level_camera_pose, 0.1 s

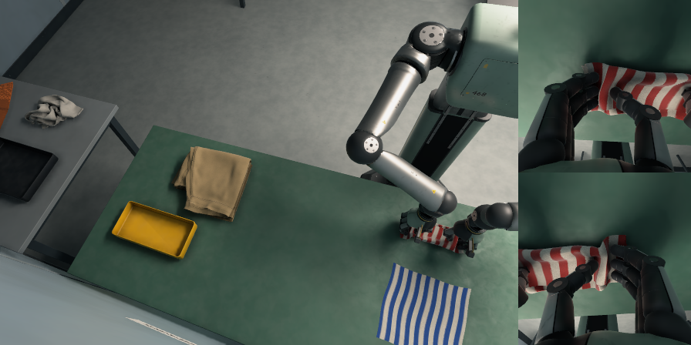R 448 1260 406, -1 100 0, -94 -1 34, 17, tips 0 -18 145, 23 17 146, 0 17 146, -23 17 146. L 592 1259 359, 1 100 0, -94 1 34, 16, tips 0 17 145, 23 -17 146, 0 -16 147, -23 -16 147. Base. Camera 1280, -9 88 47, 100 10 0
R612815351499600500406499534017t500500500i500500500m500500500r500500500 L648815340501600500406501534016t500500500i500500500m500500500r500500500 B500500500

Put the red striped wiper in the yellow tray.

R613816351499600500406499534009t500505500i500496500m500496500r500496500 L647816340500600501406500534006t500494499i500505500m500505500r500505500
